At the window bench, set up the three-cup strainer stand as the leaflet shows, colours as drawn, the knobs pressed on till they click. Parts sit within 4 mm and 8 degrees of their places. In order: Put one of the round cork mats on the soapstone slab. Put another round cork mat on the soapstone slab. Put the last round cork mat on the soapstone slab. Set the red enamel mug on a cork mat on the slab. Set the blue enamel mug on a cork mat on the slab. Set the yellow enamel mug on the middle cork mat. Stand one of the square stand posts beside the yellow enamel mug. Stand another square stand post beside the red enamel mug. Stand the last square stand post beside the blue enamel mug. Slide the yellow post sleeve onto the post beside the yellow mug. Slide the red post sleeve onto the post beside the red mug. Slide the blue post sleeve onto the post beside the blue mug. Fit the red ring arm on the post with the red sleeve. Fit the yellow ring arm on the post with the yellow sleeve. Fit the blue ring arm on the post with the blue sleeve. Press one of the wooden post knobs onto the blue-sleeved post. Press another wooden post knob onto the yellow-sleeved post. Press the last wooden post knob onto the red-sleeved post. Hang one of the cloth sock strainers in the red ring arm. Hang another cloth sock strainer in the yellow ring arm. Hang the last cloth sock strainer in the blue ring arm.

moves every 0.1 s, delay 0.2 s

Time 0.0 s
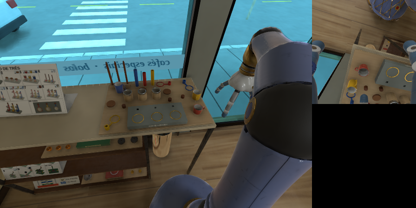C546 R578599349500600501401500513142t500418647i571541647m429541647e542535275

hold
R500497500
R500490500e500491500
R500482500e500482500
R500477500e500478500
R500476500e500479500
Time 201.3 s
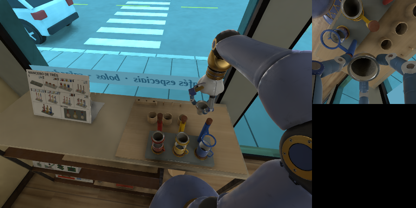C546 R547599343500600504499496600051t500466646i529516646m470517646e550533260

R512504456501500500500e539516461
R511519464e528515468
R505528477e516511480
R501527489
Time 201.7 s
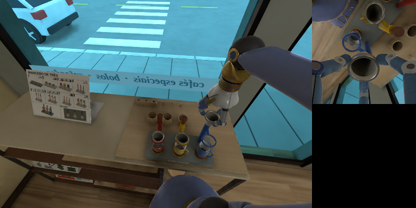C546 R553598326501600506499494600051t500466646i529516646m470517646e572539244

R501520496
R500510498
R500502499
hold
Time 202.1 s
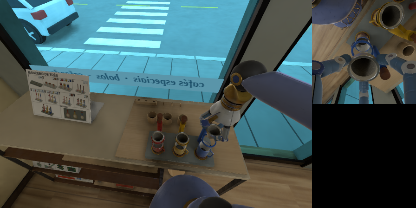C546 R554609320501600506499494600051t500466646i529516646m470517646e577542238

hold
R501506500
R501514500501500499500
R501520500
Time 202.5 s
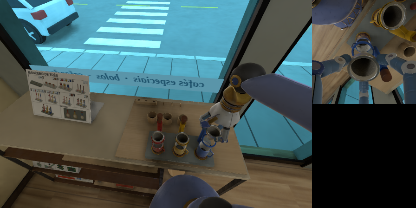C546 R554610320501600506499494600051t500466646i529516646m470517646e577542238

R500523500e501500502
R500523500e501500504
R500521500i490496497m510496497e499499504
R500516500501500500500e499498503
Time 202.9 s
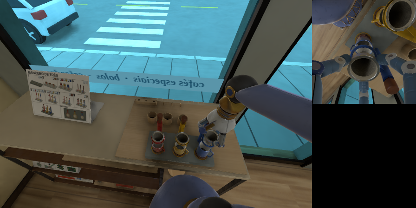C546 R555619320501600506499494600051t500466646i529516646m470517646e576542239

R500511500e499499502
hold
R500501500
hold
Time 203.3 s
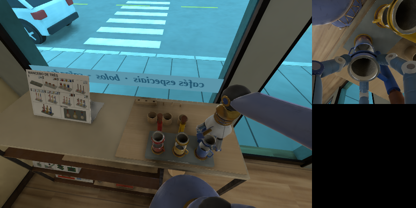C546 R555625320502600507499493600052t500466646i529516646m470517646e576541240

hold
Rt500505499i492496498m508496498
Rt500502499i497499499m503499499
Rt500499500i501500500m499500500
R500498500t500499500i501501500m499501500
R500490500t500498500i501501500m499501500
R500480500t500498500i502501500m498501500
R500468500t500494500i505503500m495503500e504503495
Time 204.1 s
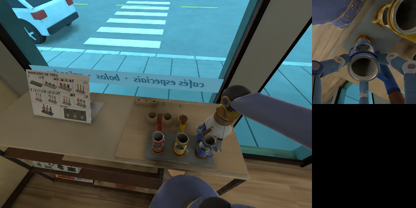C546 R555625320501600507499493600055t500465646i531517646m469518646e576541240

R500458500t500494500i506504500m495503500e503503496
R500452500e500501497
R500449500499499500500e498499500
R499449500499495500500e499498505
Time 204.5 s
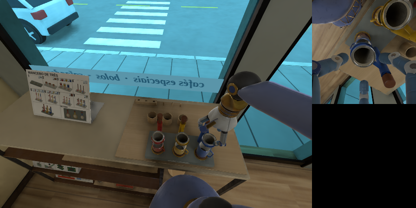C546 R555612320501600507499493600064t500460646i534520646m465520646e577542238

R498451499498489500500e499498508
R497458498498482500500e502499511
R496469498498475500500e506500513
R496481499497471499500e509502514
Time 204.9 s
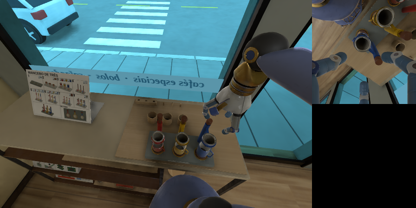C546 R554590319501600507491493599069t500458646i537521646m464521646e577542239

R496491498497470499500e510504515
R496496498497472499500e511505513
R497498498497475499500e510505512
R497500499498482500500
